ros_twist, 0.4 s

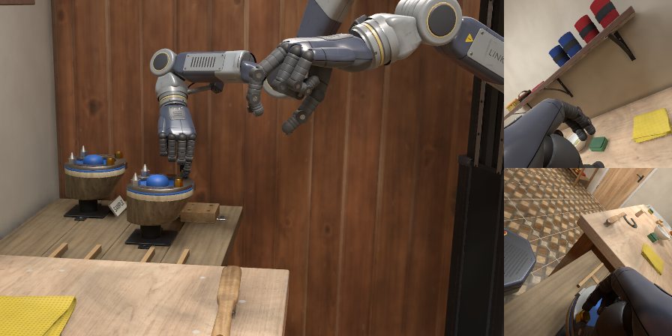R 368 -431 145, 0 0 -100, 18 98 0, 6, tips 15 31 124, 15 61 125, 7 44 74, -10 40 66, -21 40 59. L 453 168 361, 50 -7 -87, -86 7 -50, 36, tips 15 -21 125, 24 -72 125, 6 -72 125, -10 -40 66, -21 -39 59. Base. Camera 847 976 501, -40 -89 -23, -91 41 2

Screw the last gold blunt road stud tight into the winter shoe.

right_twist: {linear: {x: 0.002, y: 0.001, z: -0.002}, angular: {x: -0.01, y: 0.00, z: -1.80}}
right_gripper: {position: 0.000}
right_thumb: {thumb_x: 0.005, thumb_y: 0.038, thumb_z: -0.013}
right_index: {index_x: 0.007, index_y: -0.035, index_z: -0.014}
right_middle: {middle_x: 0.000, middle_y: 0.001, middle_z: -0.006}
right_ring: {ring_x: 0.000, ring_y: 0.000, ring_z: -0.008}
right_little: {little_x: -0.001, little_y: 0.000, little_z: -0.005}
left_twist: {linear: {x: 0.000, y: 0.000, z: 0.000}, angular: {x: 0.00, y: 0.00, z: 0.00}}
left_gripper: {position: 0.036}
left_thumb: {thumb_x: 0.000, thumb_y: 0.000, thumb_z: 0.000}
left_index: {index_x: 0.000, index_y: 0.000, index_z: 0.000}
left_middle: {middle_x: 0.000, middle_y: 0.000, middle_z: 0.000}
left_ring: {ring_x: 0.000, ring_y: 0.000, ring_z: 0.000}
left_little: {little_x: 0.000, little_y: 0.000, little_z: 0.000}
cmd_vel: {linear: {x: 0.000, y: 0.000}, angular: {z: 0.000}}
